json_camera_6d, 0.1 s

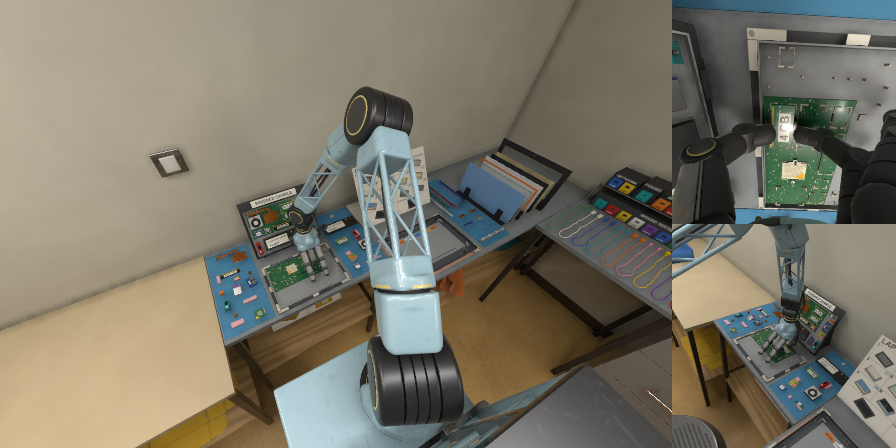R -125 141 1128, 0 69 72, 47 64 -61, 21, tips 0 -22 158, 30 124 157, 0 22 160, -30 125 157. Base. Camera 933, 0 -69 -72
{"arm": {"position": [-0.125, 0.141, 1.128], "rotation": [0.881, -0.341, 0.329, 0.474, 0.639, -0.606], "gripper": 0.021, "thumb": [0.000, -0.022, 0.158], "index": [0.030, 0.124, 0.157], "middle": [0.000, 0.022, 0.160], "ring": [-0.030, 0.125, 0.157]}, "base": [0.000, 0.000, 0.000]}

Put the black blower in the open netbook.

{"arm": {"position": [-0.119, 0.132, 1.121], "rotation": [0.880, -0.341, 0.329, 0.474, 0.638, -0.607], "gripper": 0.040, "thumb": [0.000, -0.033, 0.159], "index": [0.030, 0.125, 0.157], "middle": [0.000, 0.031, 0.160], "ring": [-0.030, 0.124, 0.157]}, "base": [0.000, 0.000, 0.000]}
